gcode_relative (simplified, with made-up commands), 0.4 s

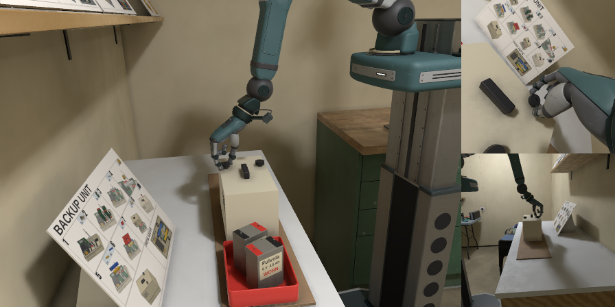R 583 17 185, 1 -2 -100, 100 4 1, 9, tips 2 30 124, 29 65 125, 6 44 70. Camera 785 1007 587, -20 -92 -35, -97 23 -5

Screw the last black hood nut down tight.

G91 G1 X0.0 Y-0.1 Z0.0 A0.0 B0.0 C0.0 S0.0
M100 (thumb) 13.6 9.5 -0.6
M100 (index) -8.0 -12.5 -2.8
